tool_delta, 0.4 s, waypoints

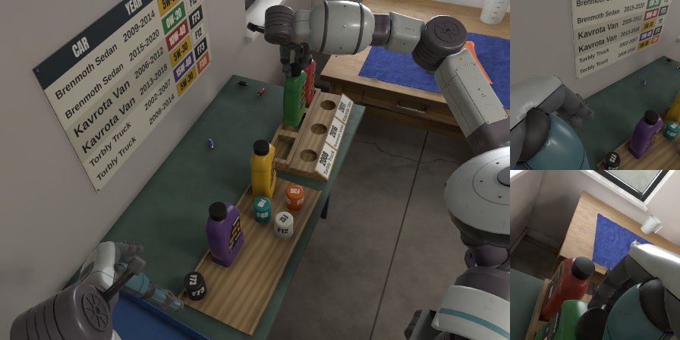R 93 837 1187, 1 100 2, 60 -2 80, 39, tips 22 27 153, 29 86 155, 6 86 155. L -207 665 347, 43 86 28, 66 -9 -75, 119, tips 21 14 152, 30 -130 154, 6 -130 154. Camera 1132, -3 75 66, 100 4 0

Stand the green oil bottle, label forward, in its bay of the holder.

R499500500499501501485t503532491i499479494m501489496 L500502499500500500500
